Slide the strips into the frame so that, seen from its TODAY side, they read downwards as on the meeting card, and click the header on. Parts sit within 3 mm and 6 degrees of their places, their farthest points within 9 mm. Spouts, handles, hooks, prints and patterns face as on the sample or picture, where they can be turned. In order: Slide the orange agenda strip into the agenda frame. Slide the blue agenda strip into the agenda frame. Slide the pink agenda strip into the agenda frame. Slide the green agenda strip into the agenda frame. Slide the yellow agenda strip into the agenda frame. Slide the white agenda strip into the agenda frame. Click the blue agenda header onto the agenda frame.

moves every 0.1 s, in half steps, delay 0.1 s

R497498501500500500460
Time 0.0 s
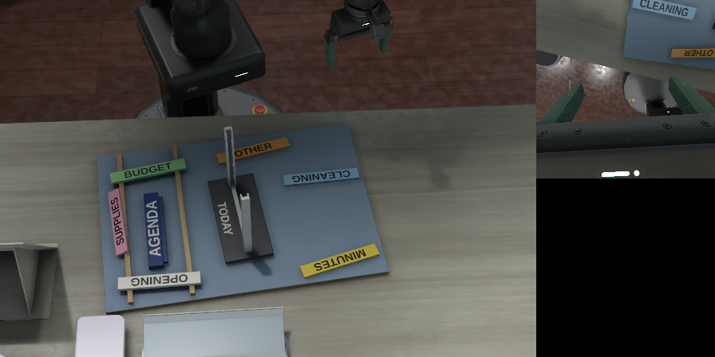C554 R545836572500600500407500462110e481748633

R486506498500496500460
R469518492499488497460
R454528487499478496500
R445536487497468495500
R440542485497464495460
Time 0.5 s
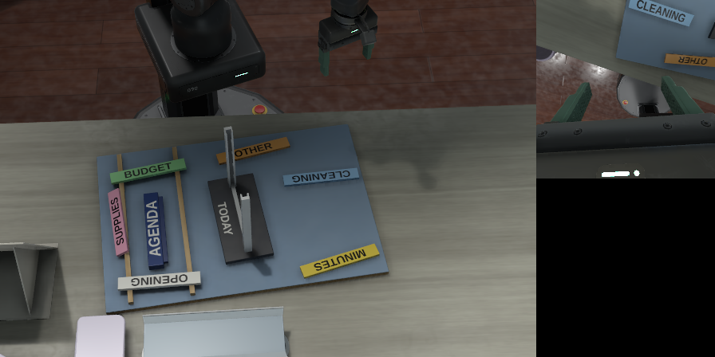C554 R536842570503600499414502448070e477747633

R440546485497464495472
R440546485497464495500
R442548485497462495500
R444548486497462495500
R445546487497464495500
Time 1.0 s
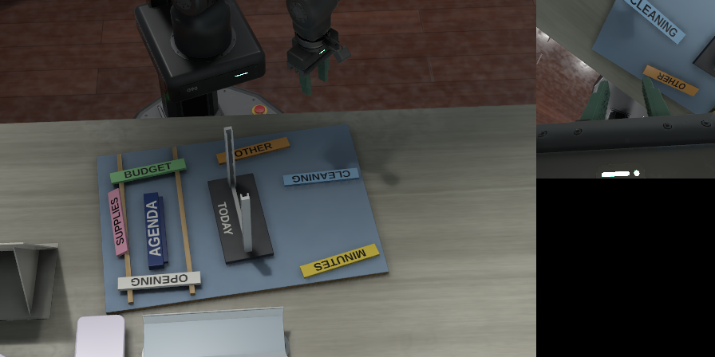C554 R521855566508600499437504422042e473746632

R445544487497464495500
R447544487497462497500
R447544487495462496500
R449542488496464494500
R449540488497464495500
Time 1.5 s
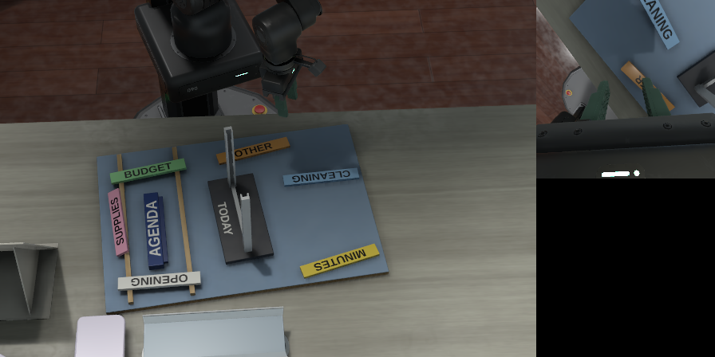C554 R507867563513599500467504406042e472747627

R451540488497462495500
R453540489497462495500
R455538490497464495500
R457538490497464495500
R459538491497462495500
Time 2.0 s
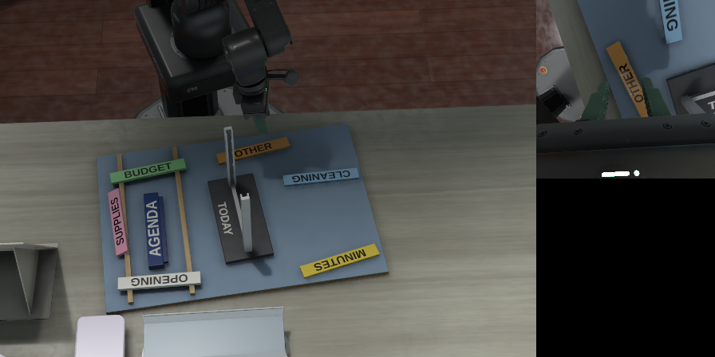C554 R495877560517598503497503400042e472749620

R461538492497462495500
R465538493497464497500
R472538495497470497500
R480538496499480497500
R488528498
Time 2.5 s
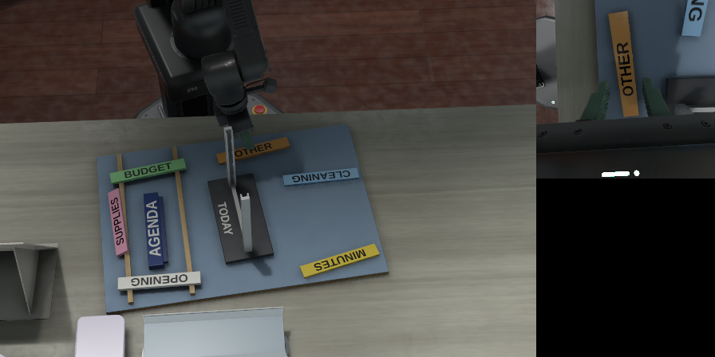C554 R486889558520598507529500404042e472754606

hold
R499500502498500499500
hold
hold
R499500502
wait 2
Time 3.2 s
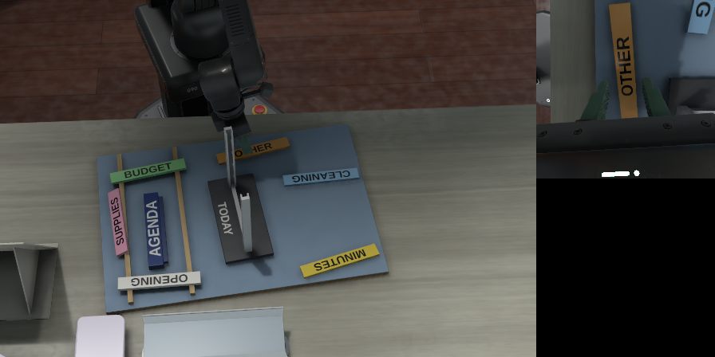C554 R485890558520598506530500405042e472754605

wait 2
R501522503
R501544503
R500542500
R500526500499498502460
R499512502500498500460
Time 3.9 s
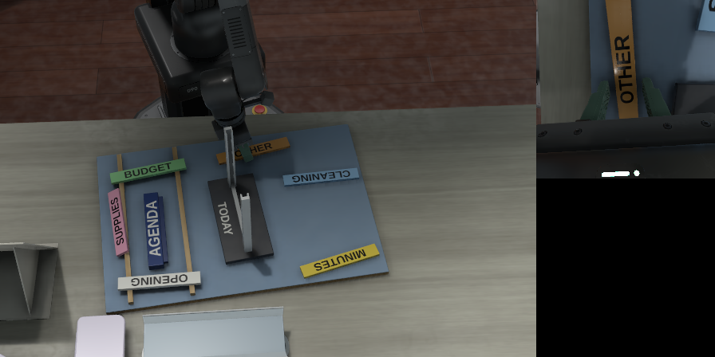C554 R486898558520598506530500405042e474757599

R499506502500500500460
hold
R499500502500500500462
hold
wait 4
R497476503503506499500
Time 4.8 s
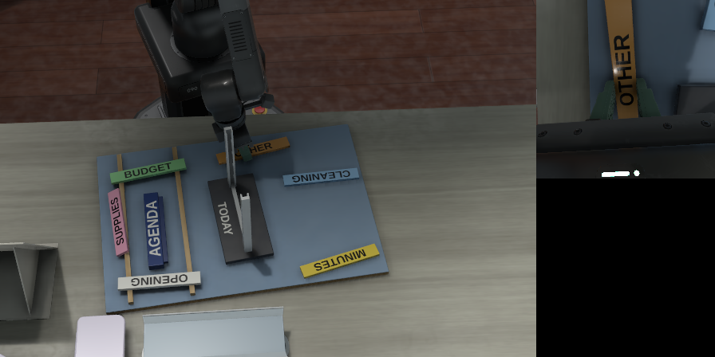C554 R486899558520598507531500405027e475759597

R494450506508512496500
R490436511513520492500
R489434513518526489500
R490434511521528486500
R491438510522528484500
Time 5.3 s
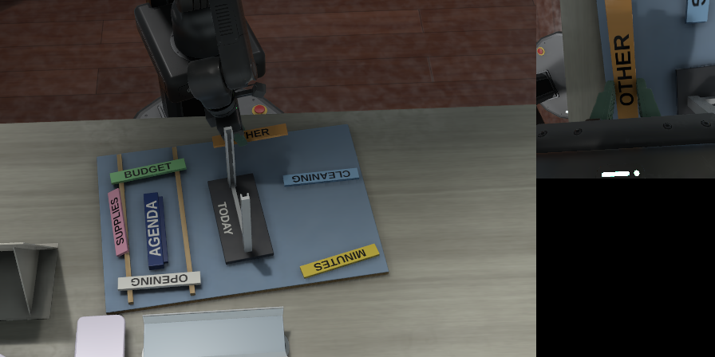C554 R483884561529595514513511401027e467753607

R494440504522528484500
R497440503522526484500
R498438499523526482500
R499436496523526480500
R501436492523524480500
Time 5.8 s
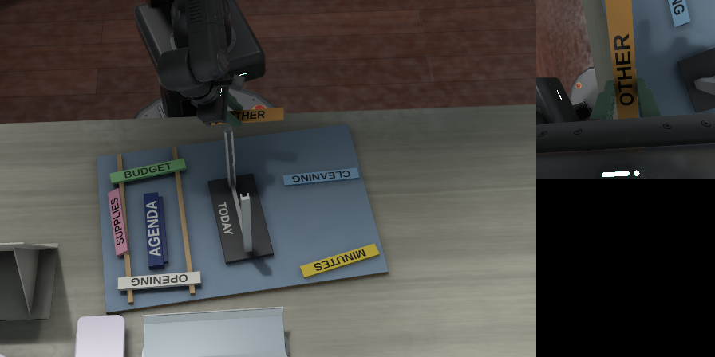C554 R482867561549584522491530405027e461750612

R502438488523524480500
R501438484525524481500
R500438481526524479500
R499440477524522478500
R500444473523522480500
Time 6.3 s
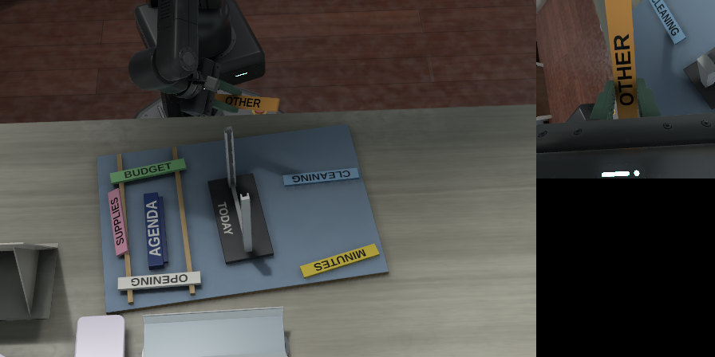C554 R482851556569568526480553418027e456751611

R502450469525522481500
R501456465528522479500
R502462461528522479500
R502468461527520481500
R503474459527520481500
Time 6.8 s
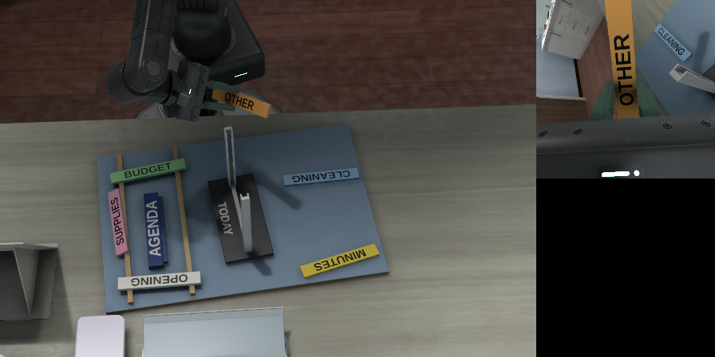C554 R482840547583549525476573436027e452753605

R503478457529520482500
R503484457529520482500
R505490458529520482500
R505496458529520482500
R503498457529518482500
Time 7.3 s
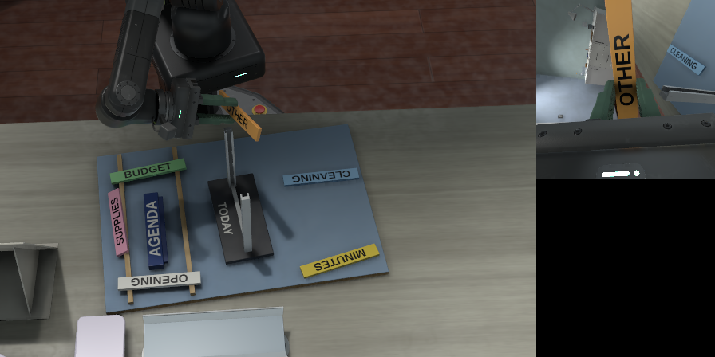C554 R483836534595526518482592465027e447760593

R504502455527518481500
R504508455529518482500
R501512456529520482500
R500516460527518481500
R500524468521514486500
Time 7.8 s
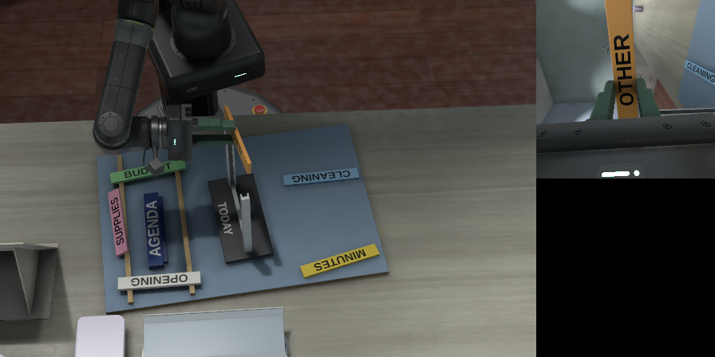C554 R483839521600505506495600492027e442768582

R501528477516510488500
R501518490510506495500
hold
hold
hold
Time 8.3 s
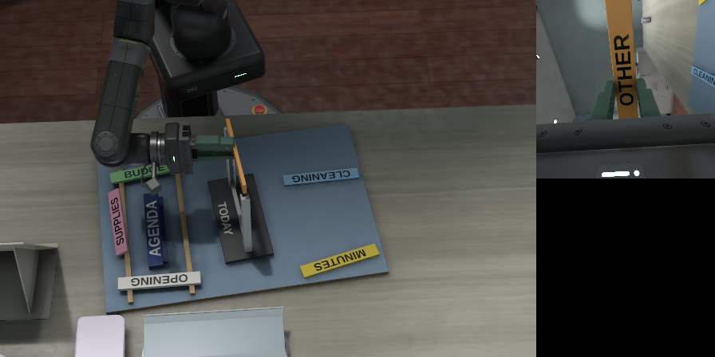C554 R483843518600500502500600500027e440772577

hold
hold
R501496503
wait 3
R501506503498502499500
R501510503
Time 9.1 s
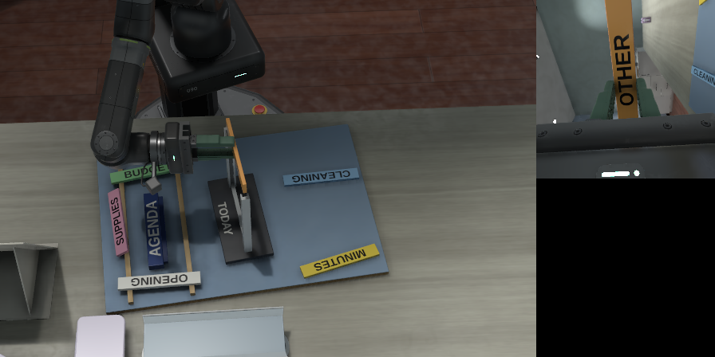C554 R483843518600500502500600500027e440772578

R501512503
R501510503
R501510503
R501510503
hold
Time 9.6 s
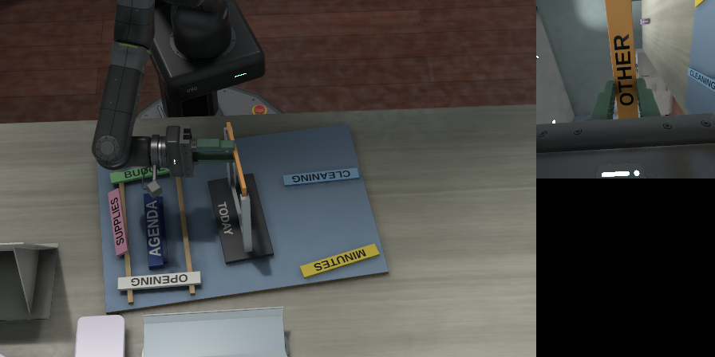C554 R483846518600500501500600500027e440774576

hold
hold
R501514503
R501530503
R501548503499500502500
R501560503
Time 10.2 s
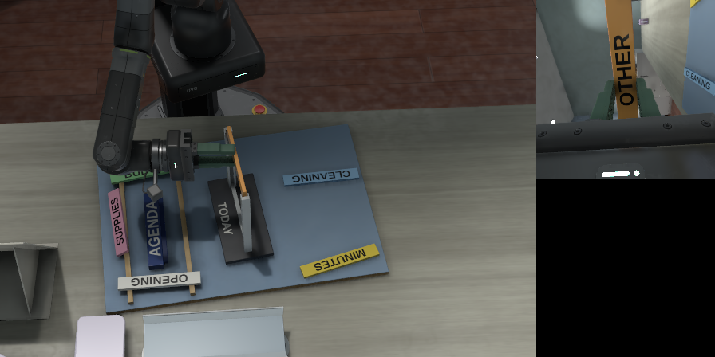C554 R483850518600500501500600500027e440776574

R501568503499500504500
R501570503
R501570504499500504500
R501572503
R501566503499500504500
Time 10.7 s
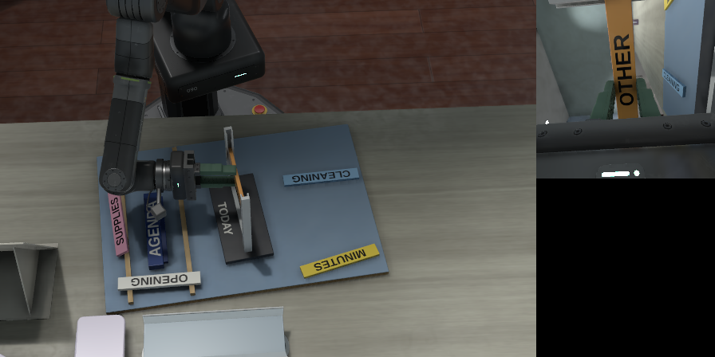C554 R483868518600502501498600499027e438786565

R501558503
R501544503
R501534503499500502510
R501518503499500502505
hold
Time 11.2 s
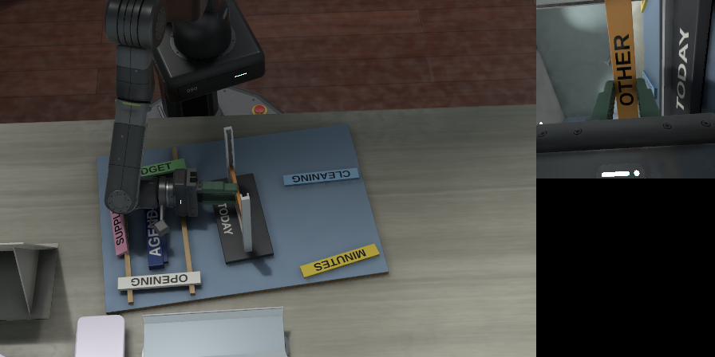C554 R483883518600504501496600499027e437796558

hold
hold
hold
R501500503499500504500
R503510503496500513500
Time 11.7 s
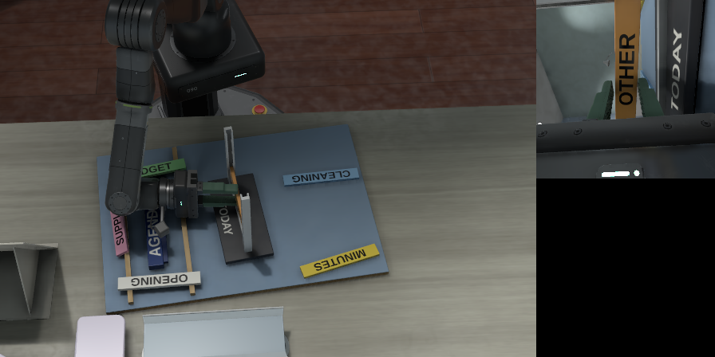C554 R483884518600506501494600498032e437796558

R503520503495500523500
R504514501494500517500
hold
R499500502499500502500
R499498502
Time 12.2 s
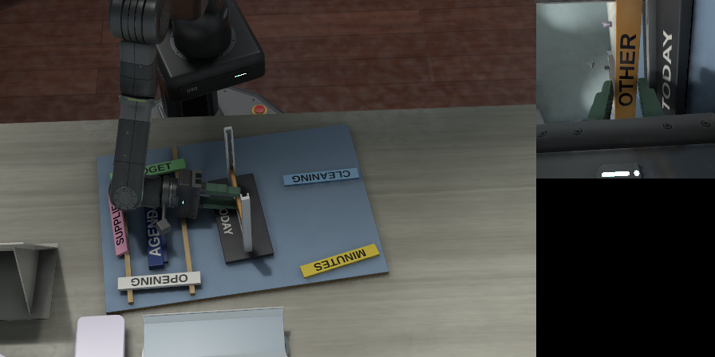C554 R483887518599516501484599495032e438793559

hold
hold
R489498501
R476494496502502501500
R474484489506502506500
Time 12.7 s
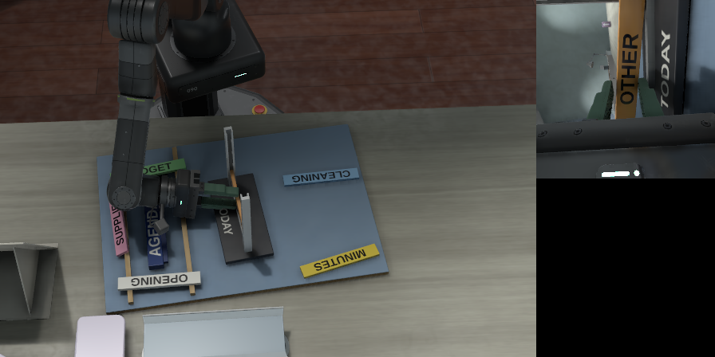C554 R481887518599517501483598496032e438793560

R482472486510504514500
R501464484516506522500
R518460485521510528510
R529462488522512530500
R530466491520514530500
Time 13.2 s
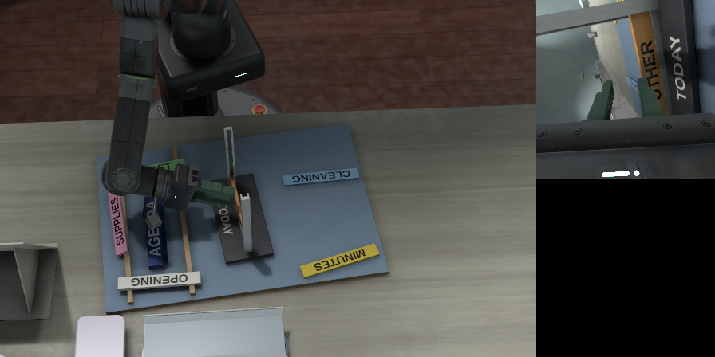C554 R481879513594534499467594511032e440784566

R528470490517514531500
R528472492517516531500
R529476495515516530500
R530480497515518530500
R530484499515520530500
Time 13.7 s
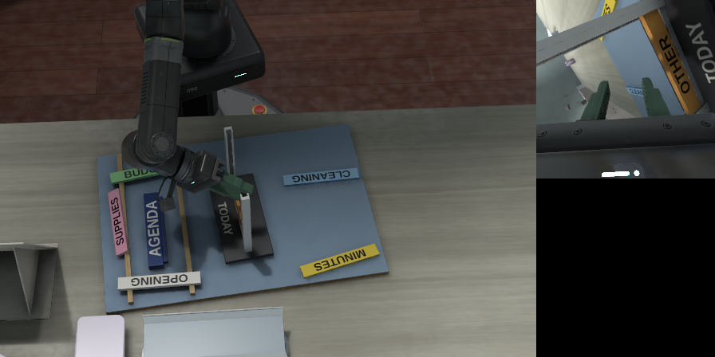C554 R489871510579561494444576535042e454768580

R531486502514520530500
R530490504514520530500
R534494505514520530500
R537498508514522528500
R541502511514522528500
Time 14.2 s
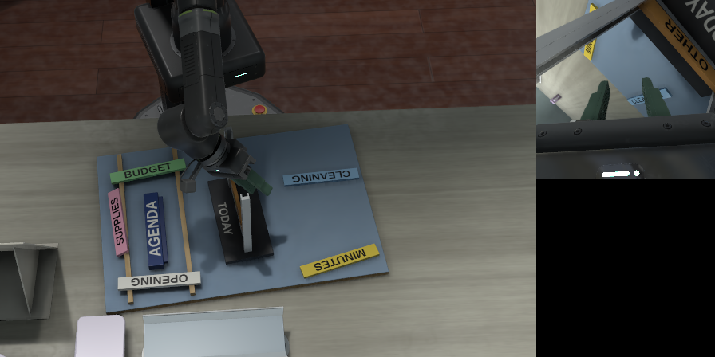C554 R497869511560579491436555553042e463763587

R541510515514522528500
R544514520514524528500
R546516525512524527500
R549520531512524527500
R550524533512524527500
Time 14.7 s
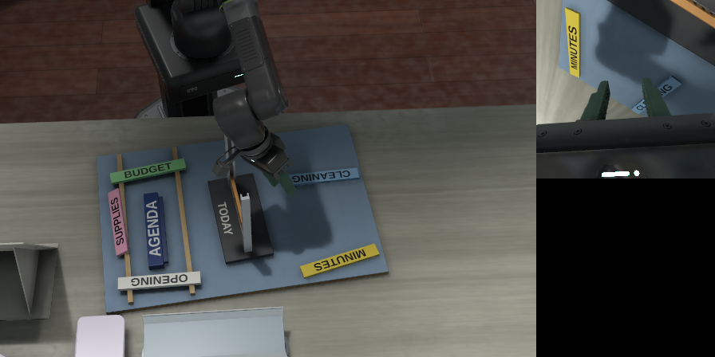C554 R510873516534594492439528574042e478761593

R549526537512526527500
R546526540510526526500
R543528543510528526500
R538528544507528525500
R536528545505528525500
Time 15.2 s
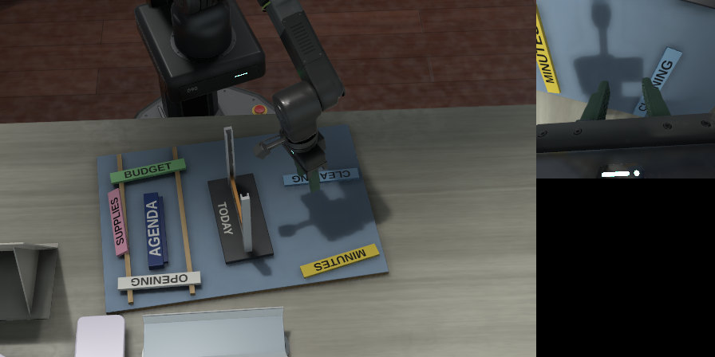C554 R521880525511599497453508588042e489764595

R533528548503528524500
R531528548500530525500
R526528548496530524500
R524530548495528523500
R517530537496522518500
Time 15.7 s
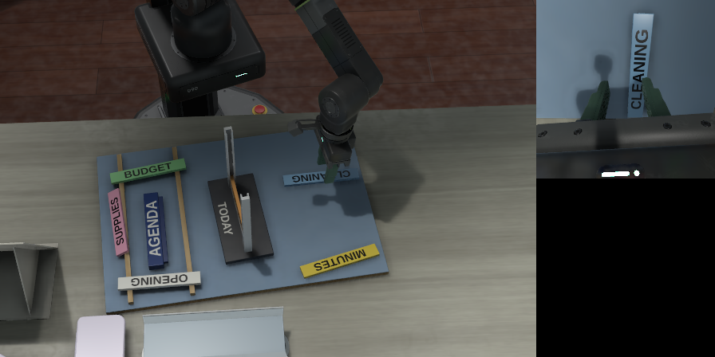C554 R530888537488599497477500597042e502768598

R510530526496516511500
R502518513498508506500
hold
hold
hold
hold
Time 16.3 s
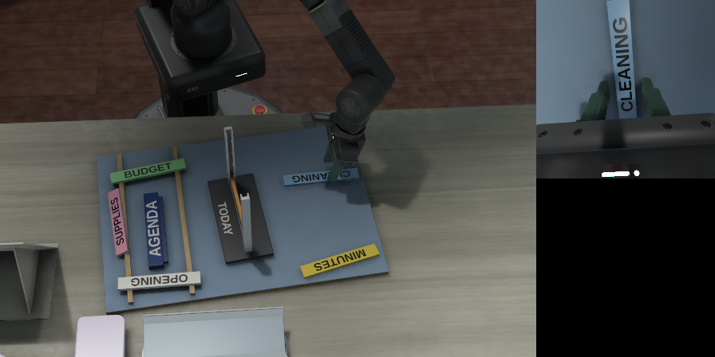C554 R532893542479598497487500599042e509771599

hold
R496498499
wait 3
R499512502
R499524502
R497526501
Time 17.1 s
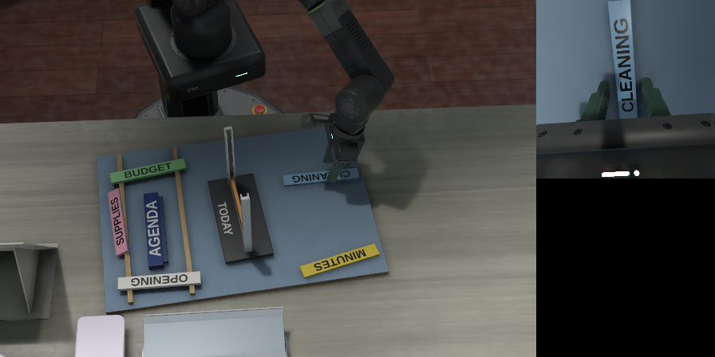C554 R532894541480598497487500599042e509772598

R497520501500502500460
R497512501500502500460
R500504500498500499460
hold
R497498501500500500473
